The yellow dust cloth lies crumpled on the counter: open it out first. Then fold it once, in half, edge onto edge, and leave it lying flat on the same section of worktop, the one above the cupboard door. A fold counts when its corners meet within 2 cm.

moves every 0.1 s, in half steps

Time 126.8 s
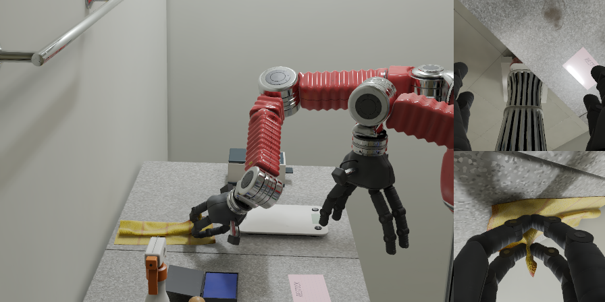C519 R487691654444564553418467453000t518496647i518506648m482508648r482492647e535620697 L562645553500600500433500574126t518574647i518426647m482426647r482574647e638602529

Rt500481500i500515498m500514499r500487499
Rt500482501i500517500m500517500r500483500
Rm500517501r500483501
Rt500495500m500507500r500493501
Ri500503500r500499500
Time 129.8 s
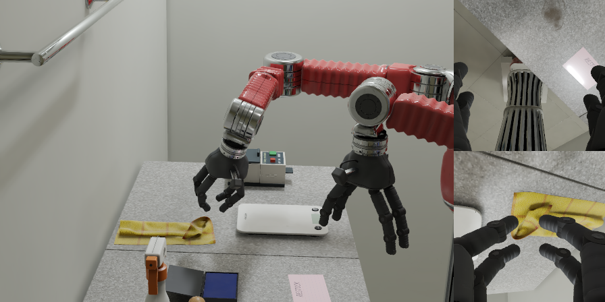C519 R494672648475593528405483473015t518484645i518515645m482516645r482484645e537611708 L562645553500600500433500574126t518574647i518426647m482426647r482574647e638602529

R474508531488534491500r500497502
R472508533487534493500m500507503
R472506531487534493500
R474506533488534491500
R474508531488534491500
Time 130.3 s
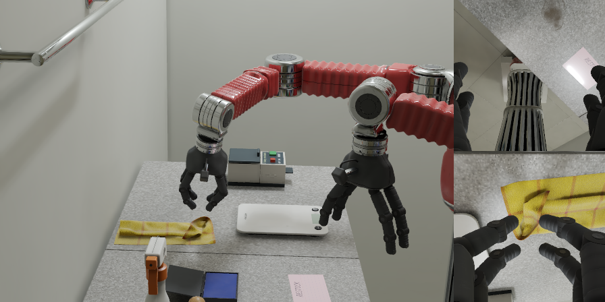C519 R487674655491597523401490504021t518481646i518518646m482519647r482481647e538612710 L562645553500600500433500574126t518574647i518426647m482426647r482574647e638602529

R472508533487534493500
R474508531487532493500e503498507
R474508533487534493500
R472506531487534493500
R474508533488534491500
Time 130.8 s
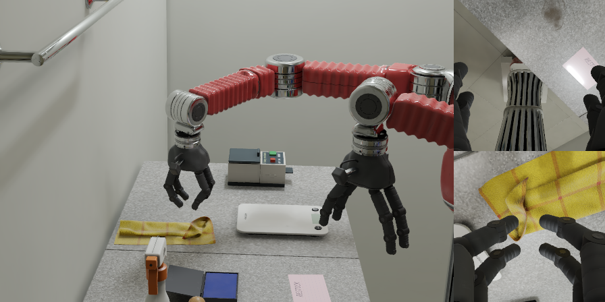C519 R480677663504599512407500536021t518481646i518519646m482519647r482481647e538613711 L562645553500600500433500574126t518574647i518426647m482426647r482574647e638602529

R474508533488534491500
R474508531487534493500
R474508531487534493500
R477508530487530493500
R480504526489526493500
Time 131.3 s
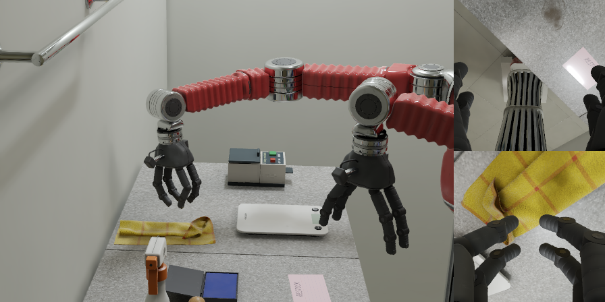C519 R474680670513599499420511559021t518481646i518519646m482519647r482481647e538615710 L562645553500600500433500574126t518574647i518426647m482426647r482574647e638602529

R485504519493520496500
R493500511
hold
R500496500500500500500
hold
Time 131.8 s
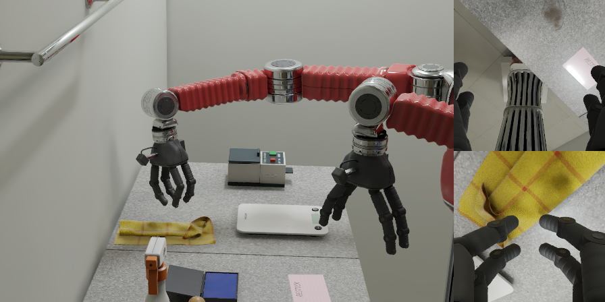C519 R471681673515599493428516568021t518481646i518519646m482519647r482481647e538616710 L562645553500600500433500574126t518574647i518426647m482426647r482574647e638602529

hold
R502518502
R502540502
R502552500
R502546500
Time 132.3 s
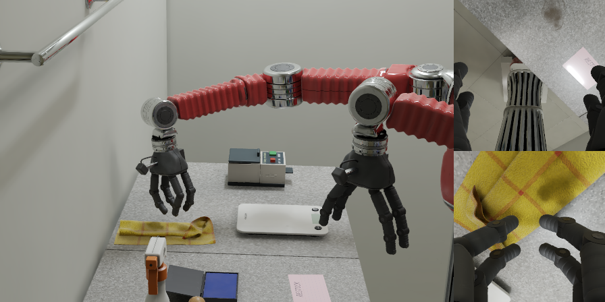C519 R471688673515599493428516568021t518481646i518519646m482519647r482481647e538619708 L562645553500600500433500574126t518574647i518426647m482426647r482574647e638602529

R502538502
R502528502
R502514500
hold
hold
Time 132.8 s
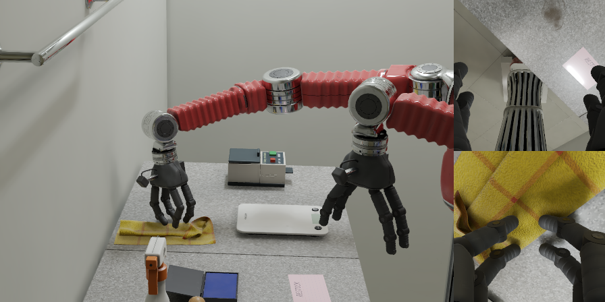C519 R471695673515599493428516568020t518481646i518518646m482519647r482481647e538621707 L562645553500600500433500574126t518574647i518426647m482426647r482574647e638602529

hold
R504498499502500502500t500496500i500506501m500504500r500496500
R510500494503500507500t500493500i500511501m500507500r500493500
R512500492503500507500t500490500i500515501m500510500r500490500
R510500494503500505500t500489500i500519501m500511500r500489500
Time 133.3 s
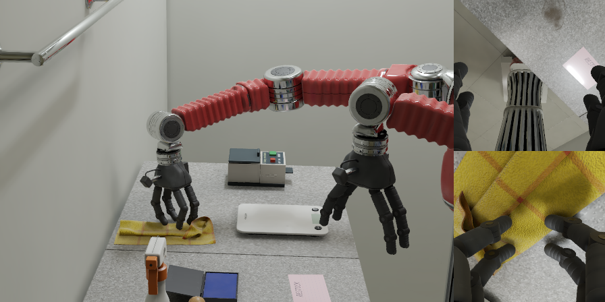C519 R473695672511599494428512568037t518473646i518526646m482527647r482473647e539621710 L562644553500600500433500574126t518574647i518426647m482426647r482574647e638602529

R510500494t500489500i500521500m500512500r500488500e501490506
R510500494502500502500t500489500i500524500m500512500r500488500
R509500496t500489500i500525499m500512500r500488500
R509502496502500500500t500489500i500524498m500511500r500489500
R509502496t500493500i500518498r500492500
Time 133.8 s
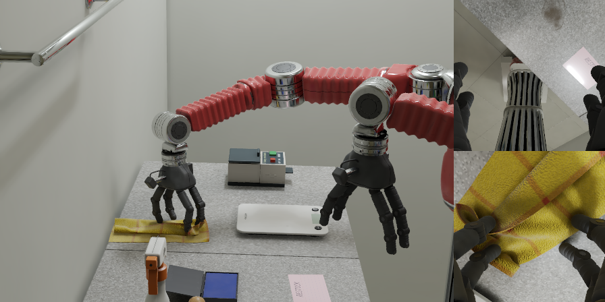C519 R475694670509600496427509568080t518457647i518552645m482543647r482458647e539619713 L562644553500600500433500574126t518574647i518426647m482426647r482574647e638602529

R509502496502502500500i500511499
R507500497502502500500i500504500m500502500
R509500498i500499501
R507498497t500501500i500498502m500499500r500501500
R507498495500500500500t500506500i500486503m500491500r500508500
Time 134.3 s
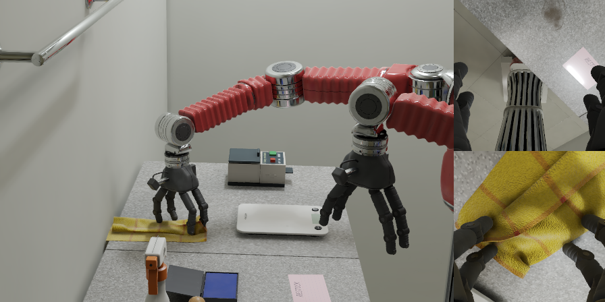C519 R476695669507600497428507569092t518454647i518562645m482546647r482454647e540619713 L562645553500600500433500574126t518574647i518426647m482426647r482574647e638602529

R507500495502500500500t500513499i500474502m500481498r500518498
R507500497t500519497i500463499m500472495r500528495
R507500497t500493500i500494500m500509500r500492500
R507500495i500506501m500518502
R509498496500500500500i500514501
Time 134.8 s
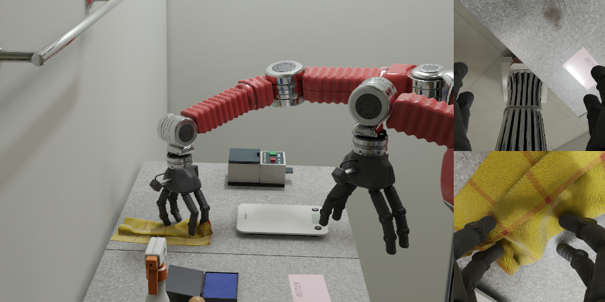C519 R478695667507600498427506569070t518455646i518541646m482543647r482458647e540618714 L562645553500600500433500574126t518574647i518426647m482426647r482574647e638602529

R507500497i500512501r500492500
Ri500509500
Ri500507500
R502500502
hold
R502498500t500502500i500500501m500499500r500502500
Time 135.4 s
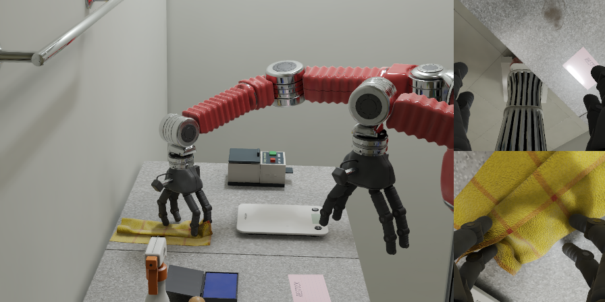C519 R478695667506600498427506569081t518453646i518550646m482547647r482453647e540618714 L562645553500600500433500574126t518574647i518426647m482426647r482574647e638602529

R501490486t500506500i500494500m500495500r500505500
R501478467500498500500t500509500i500490500m500492500r500508500
R502458457500494500500t500510500i500488500m500489500r500510500
R503446460500488502500t500511500i500489500m500489500r500511500
R506444475499480504500t500511500i500489500m500489500r500512500
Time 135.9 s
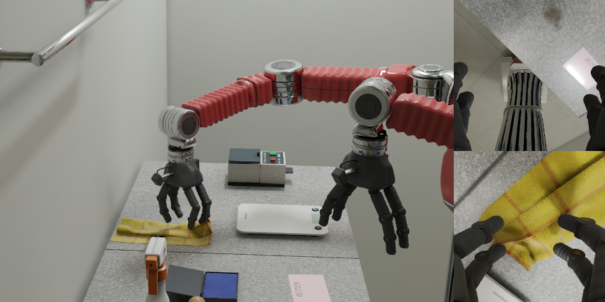C519 R478686658506600499423505564053t518467646i518537647m482534647r482466647e538617711 L562645553500600500433500574126t518574647i518426647m482426647r482574647e638602529

R508452492501472504500t500511500i500488500m500489500r500512500
R507466504501466506500t500511500i500488500m500488500r500512500
R508478510499464506500t500510500i500488500m500488500r500512500
R509486512499464506500t500505500i500489500m500494500r500505500
R509490514501464506500t500503500i500495500m500495500r500505500
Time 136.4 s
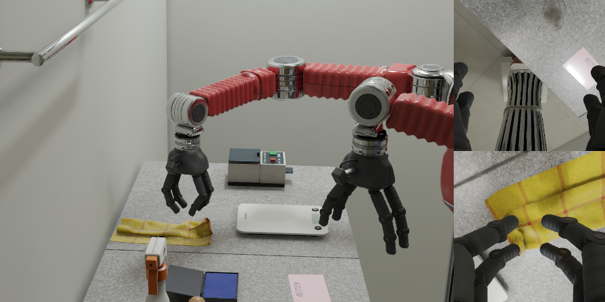C519 R480680659500600500407500538022t518481646i518520647m482520647r482481647e540615715 L562645553500600500433500574126t518574647i518426647m482426647r482574647e638602529

R511494513501466506500m500497499r500502499
R511496515501466506500t500505498i500494498m500491497r500509497
R511498517499464506500t500501500i500499500m500499500r500501500
R511498515499466504500t500502499i500496499m500497499r500503499
R511498515501466504500t500498501i500501501m500503501r500497501
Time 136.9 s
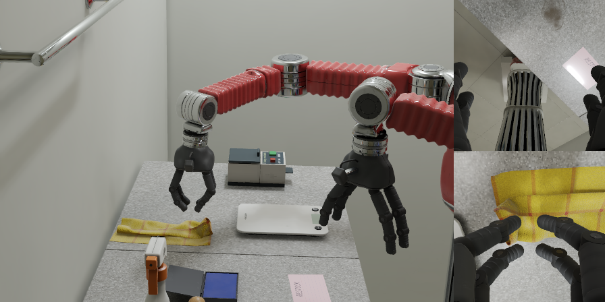C519 R483680663495600499400495507015t518485646i518516646m482514646r482486645e543614721 L562645553500600500433500574126t518574647i518426647m482426647r482574647e638602529

R509498514501466506500
R509498516501464506500
R511498515499464506500
R511498515499466506500
R511498515501468506500
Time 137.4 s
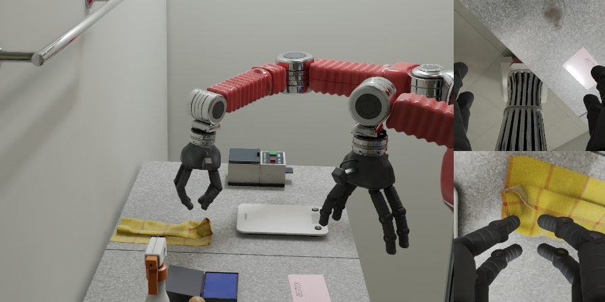C519 R485680667490599497404490475018t518483646i518517647m482517646r482483646e546614727 L562645553500600500433500574126t518574647i518426647m482426647r482574647e638602529

R508496512501472504500
R506496510500480502500
R503498505500490502500
hold
R502498502
hold
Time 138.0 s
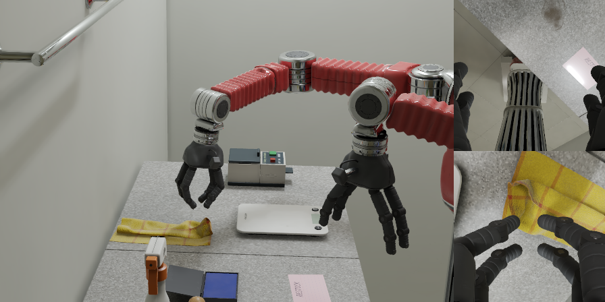C519 R485680668488599496408488463018t518483646i518517647m482517646r482483646e548614730 L562645553500600500433500574126t518574647i518426647m482426647r482574647e638602529

R502498500500498500500t500498500i500502500m500502500r500498500
R505496497500490498500t500496500i500504500m500504500r500496500
R508496494503482497500
R509496490503474495500
R509496488506468493500e489494485
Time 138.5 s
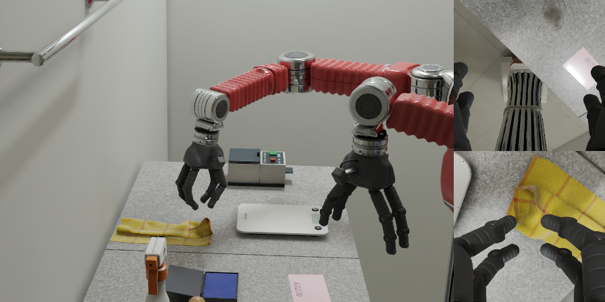C519 R487680666492600496414491450025t518479646i518520647m482520646r482480646e548614729 L562645553500600500433500574126t518574647i518426647m482426647r482574647e638602529

R509496488506466493500
R509494488506466493500
R513498489506466493500
R511498488506466493500
R511496488506466493500
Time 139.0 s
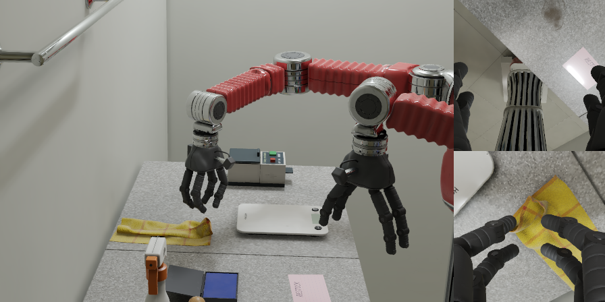C519 R489680663499600500434500425026t518479646i518521647m482521646r482480646e545614725 L562645553500600500433500574126t518574647i518426647m482426647r482574647e638602529

R511496486504466493500
R511496486504466493500
R511496488506466493500
R511496488506466493500
R511496488506466493500
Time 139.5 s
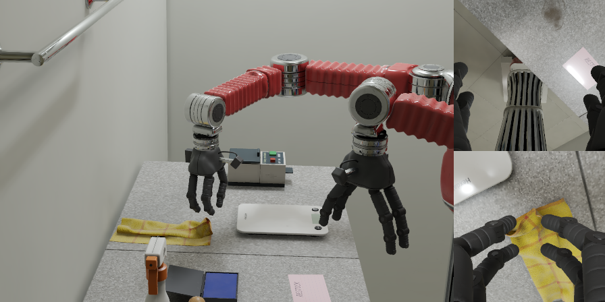C519 R492679660505600506460507409026t518479646i518521647m482521646r482480646e542614720 L562645553500600500433500574126t518574647i518426647m482426647r482574647e638602529

R511496486506466493500
R511496486506466493500
R511498488506466493500e492494482
R511504488503470495500
R508518492503478497500
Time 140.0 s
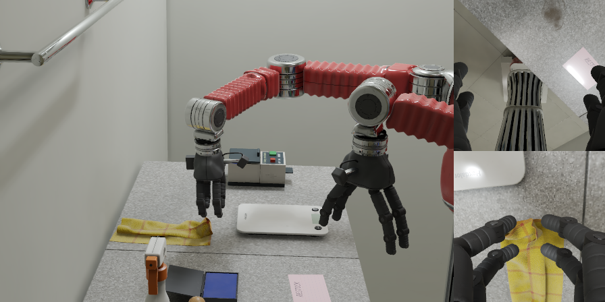C519 R495680656508599512489513401026t518479646i518521647m482521646r482480646e540614715 L562645553500600500433500574126t518574647i518426647m482426647r482574647e638602529

R505534497502488498500
R502542500
R502540500500498500500
R502522500
R502506502500500500500
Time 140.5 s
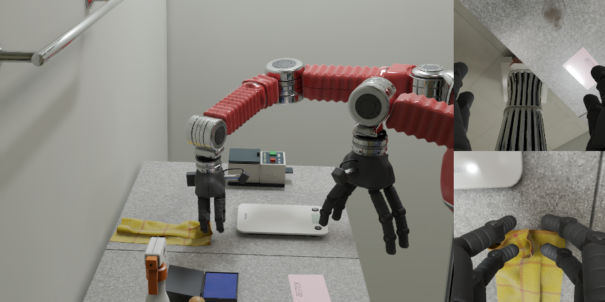C519 R495689656508599513493514401026t518479646i518521647m482521646r482480646e539616713 L562645553500600500433500574126t518574647i518426647m482426647r482574647e638602529

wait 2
Rt500501500i500498500m500499500r500501500
Rt500505500i500495500m500496500r500504500
Ri500495500
Rt500505500i500495500m500496500r500504500
Rt500505500i500495500m500496500r500504500
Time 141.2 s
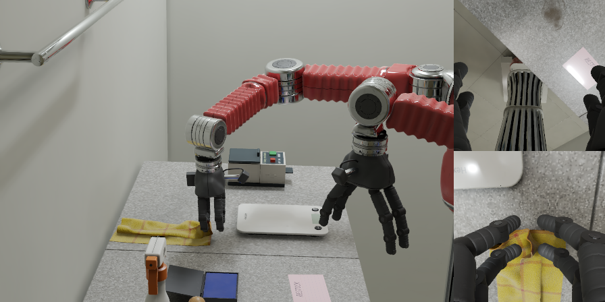C519 R495689656508599513493514401016t518484646i518516647m482517646r482483646e539616713 L562645553500600500433500574126t518574647i518426647m482426647r482574647e638602529

Rt500505500i500495500m500496500r500504500
Rt500505500i500495500m500496500r500504500
Rt500505500i500495500m500496500r500504500
Rt500505500i500495500m500495500r500504500
Rt500505500i500494500m500495500r500504500
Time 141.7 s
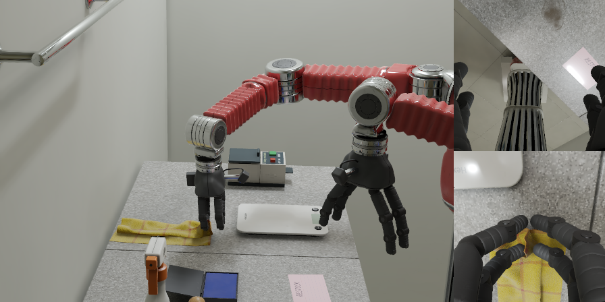C519 R495689656508599513493514401002t518492646i518509647m482512646r482488646e539616713 L562645553500600500433500574126t518574647i518426647m482426647r482574647e638602529

Rt500505500i500494500m500495500r500504500
Rt500505500i500494499m500495500r500504500
Rt500506499i500493499m500495500r500505500
Rm500494500r500506500
Rm500493499r500507499
Rm500492498r500509498
